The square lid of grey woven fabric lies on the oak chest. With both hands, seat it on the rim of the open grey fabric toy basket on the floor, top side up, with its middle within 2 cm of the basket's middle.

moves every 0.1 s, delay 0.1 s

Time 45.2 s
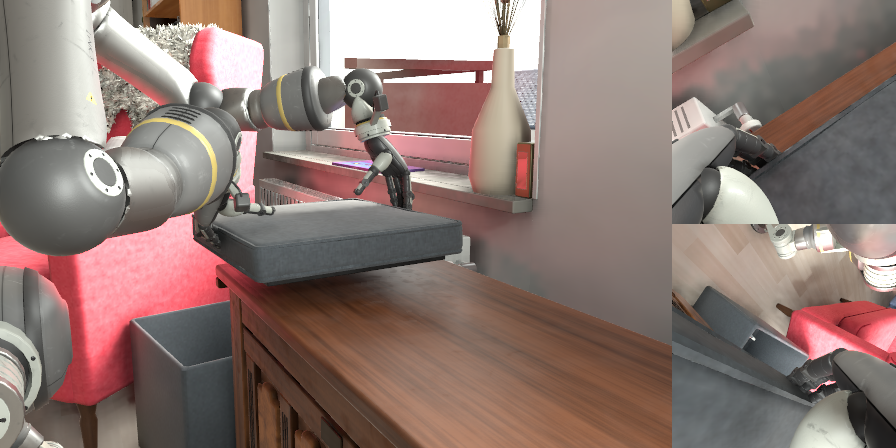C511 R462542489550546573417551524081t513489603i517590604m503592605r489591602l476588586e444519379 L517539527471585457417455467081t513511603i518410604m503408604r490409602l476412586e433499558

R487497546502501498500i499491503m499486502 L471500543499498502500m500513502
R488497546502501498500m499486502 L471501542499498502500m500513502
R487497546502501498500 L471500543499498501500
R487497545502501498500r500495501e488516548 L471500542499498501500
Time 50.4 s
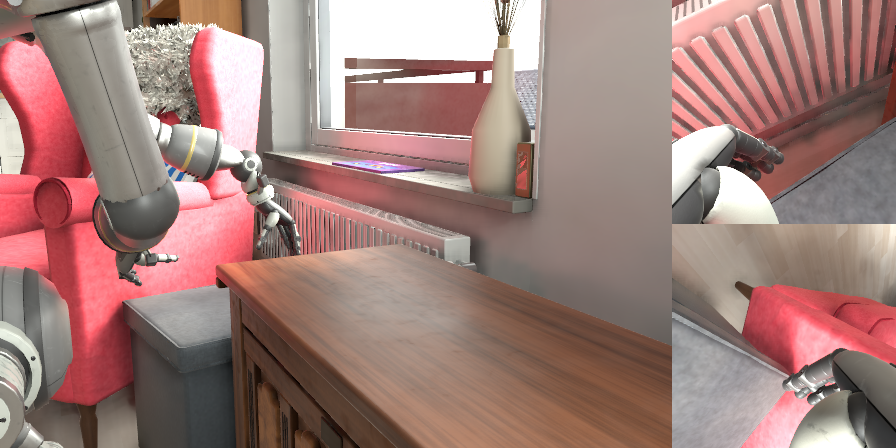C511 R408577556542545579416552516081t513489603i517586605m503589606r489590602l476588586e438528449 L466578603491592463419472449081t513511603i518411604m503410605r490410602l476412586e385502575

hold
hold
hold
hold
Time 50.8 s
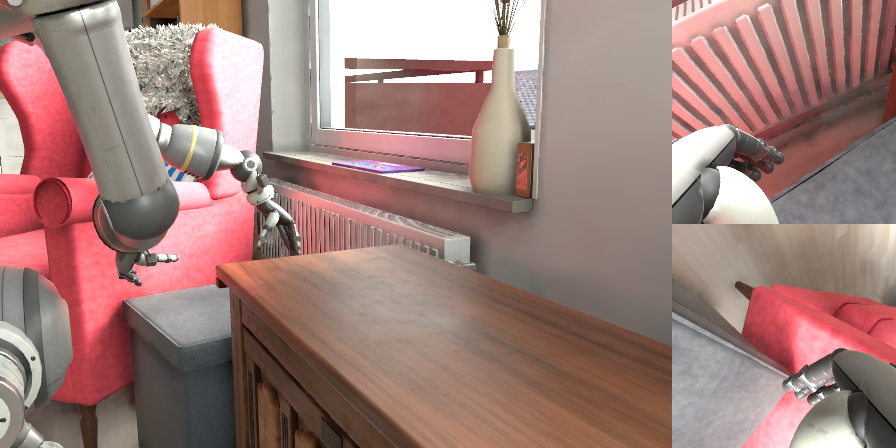C511 R408577556542545579416552516081t513489603i517586605m503589606r489590602l476588586e438528449 L465578603491592463419472449081t513511603i518411604m503410605r490410602l476412586e385502575

hold
hold
hold
hold
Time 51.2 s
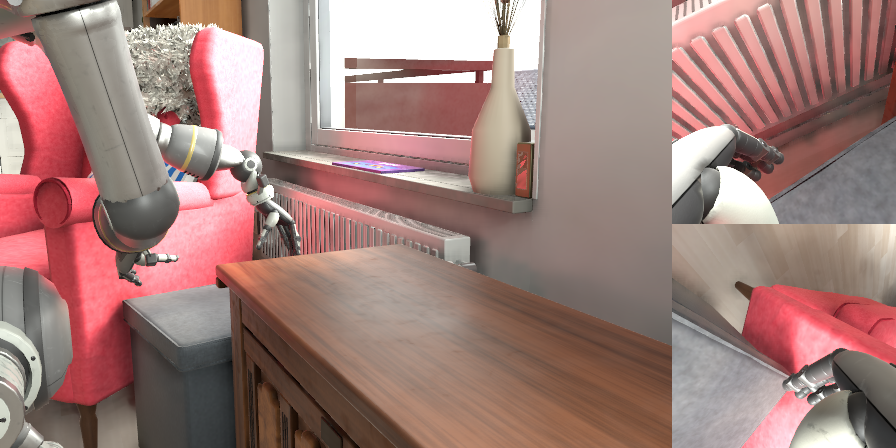C511 R408577556542545579416552516081t513489603i517586605m503589606r489590602l476588586e438528449 L465578603491592463419472449081t513511603i518411604m503410605r490410602l476412586e385502575

hold
hold
hold
hold
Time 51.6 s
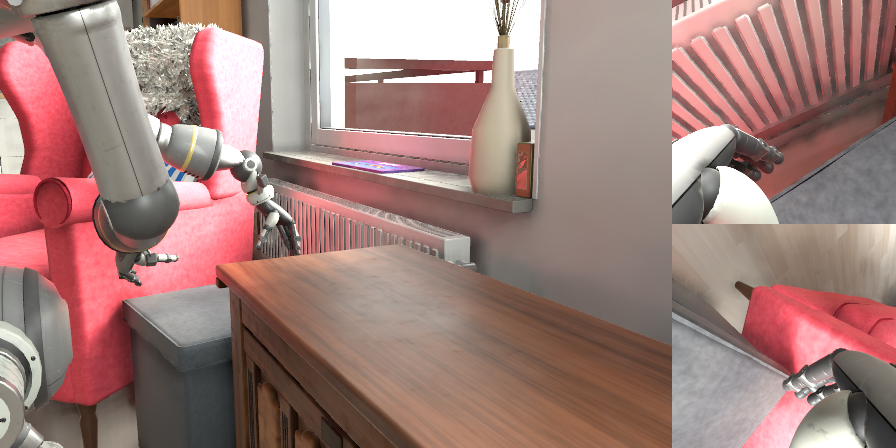C511 R408577556542545579416552516081t513489603i517586605m503589606r489590602l476588586e438528449 L465578603491592463419472449081t513511603i518411604m503410605r490410602l476412586e385502575

done
